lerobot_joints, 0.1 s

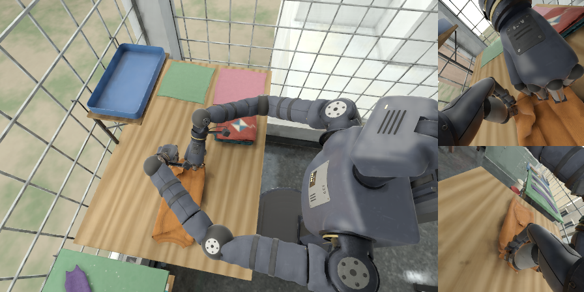R joints 52 29 -44 92 79 -83 -39, 530 -77 56, 0 0 -100, 9 100 0, 1, tips 14 36 125, 21 51 126, 4 52 126, -12 47 122, -27 49 109. L joints 75 2 -68 45 91 -67 -48, 641 -74 58, 0 0 -100, -13 99 0, 2, tips 14 -35 125, 21 -51 126, 4 -52 126, -12 -47 122, -27 -49 109. Torso joints 619. Base. Camera 364 259 934, 11 -44 -89, -98 -20 -2
{"right_j1.pos": 51.6, "right_j2.pos": 28.6, "right_j3.pos": -44.5, "right_j4.pos": 92.3, "right_j5.pos": 79.1, "right_j6.pos": -83.0, "right_j7.pos": -38.6, "right_grip.pos": 1, "right_thumb_x.pos": 14.2, "right_thumb_y.pos": 35.7, "right_thumb_z.pos": 124.7, "right_index_x.pos": 20.8, "right_index_y.pos": 51.2, "right_index_z.pos": 125.9, "right_middle_x.pos": 4.3, "right_middle_y.pos": 51.5, "right_middle_z.pos": 125.7, "right_ring_x.pos": -12.4, "right_ring_y.pos": 47.3, "right_ring_z.pos": 122.2, "right_little_x.pos": -27.0, "right_little_y.pos": 49.3, "right_little_z.pos": 109.4, "left_j1.pos": 75.1, "left_j2.pos": 1.6, "left_j3.pos": -68.4, "left_j4.pos": 44.8, "left_j5.pos": 91.1, "left_j6.pos": -67.1, "left_j7.pos": -47.5, "left_grip.pos": 2, "left_thumb_x.pos": 14.0, "left_thumb_y.pos": -35.1, "left_thumb_z.pos": 125.0, "left_index_x.pos": 20.8, "left_index_y.pos": -51.3, "left_index_z.pos": 125.9, "left_middle_x.pos": 4.5, "left_middle_y.pos": -52.0, "left_middle_z.pos": 125.9, "left_ring_x.pos": -12.2, "left_ring_y.pos": -47.2, "left_ring_z.pos": 121.9, "left_little_x.pos": -27.4, "left_little_y.pos": -48.7, "left_little_z.pos": 109.5, "t1.pos": 618.5, "forward.pos": 0.0, "left.pos": 0.0, "turn_left.pos": 0.0}

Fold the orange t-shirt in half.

{"right_j1.pos": 53.5, "right_j2.pos": 26.8, "right_j3.pos": -45.0, "right_j4.pos": 92.6, "right_j5.pos": 78.6, "right_j6.pos": -84.1, "right_j7.pos": -36.0, "right_grip.pos": 1, "right_thumb_x.pos": 19.3, "right_thumb_y.pos": 71.7, "right_thumb_z.pos": 107.0, "right_index_x.pos": 19.0, "right_index_y.pos": 30.2, "right_index_z.pos": 115.8, "right_middle_x.pos": 5.0, "right_middle_y.pos": 40.9, "right_middle_z.pos": 120.2, "right_ring_x.pos": -12.3, "right_ring_y.pos": 46.9, "right_ring_z.pos": 122.0, "right_little_x.pos": -27.0, "right_little_y.pos": 49.3, "right_little_z.pos": 109.4, "left_j1.pos": 76.0, "left_j2.pos": 3.7, "left_j3.pos": -67.6, "left_j4.pos": 46.9, "left_j5.pos": 91.5, "left_j6.pos": -68.8, "left_j7.pos": -46.9, "left_grip.pos": 0, "left_thumb_x.pos": 19.0, "left_thumb_y.pos": -73.1, "left_thumb_z.pos": 106.3, "left_index_x.pos": 18.3, "left_index_y.pos": -30.4, "left_index_z.pos": 115.7, "left_middle_x.pos": 4.9, "left_middle_y.pos": -41.3, "left_middle_z.pos": 119.8, "left_ring_x.pos": -12.2, "left_ring_y.pos": -47.1, "left_ring_z.pos": 121.9, "left_little_x.pos": -28.0, "left_little_y.pos": -49.4, "left_little_z.pos": 109.4, "t1.pos": 618.5, "forward.pos": 0.0, "left.pos": 0.0, "turn_left.pos": 0.0}
